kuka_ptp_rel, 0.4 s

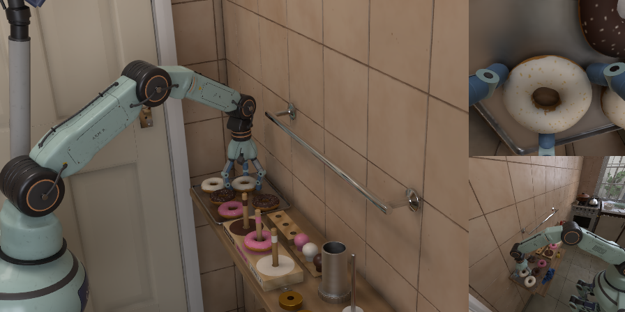R joints -31 48 65 -7 58 -102, 523 322 21, 0 -1 -100, -72 70 -1, 81, tips 0 -48 147, 42 24 147, -42 24 147. Torso joints 189. Base. Camera 233 -1442 903, 14 90 -40, 98 -18 -7

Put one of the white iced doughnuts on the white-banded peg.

PTP_REL {A1 -0.06, A2 -0.60, A3 -0.02, A4 0.04, A5 0.61, A6 -0.03}
GRIP(65.6)
SET_thumb({thumb_x 0.0, thumb_y 1.2, thumb_z -0.9})
